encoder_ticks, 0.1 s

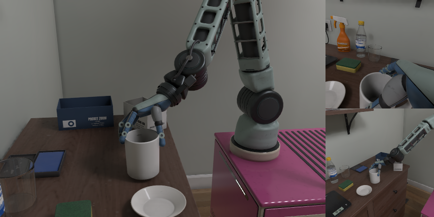R joints -6 13 43 121 -109 21 157, 724 358 93, 13 56 -82, 99 -6 12, 76, tips 13 -3 105, 18 86 105, 3 84 105, -11 80 102, -23 79 90. Camera 764 1033 415, -12 -93 -34, -99 12 1
1982,2201,2536,3430,806,2283,3832,76,13,-3,105,18,86,105,3,84,105,-11,80,102,-23,79,90

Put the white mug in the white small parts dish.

1953,2181,2523,3393,965,2288,3698,61,13,24,107,17,64,108,3,71,104,-10,74,103,-23,79,90
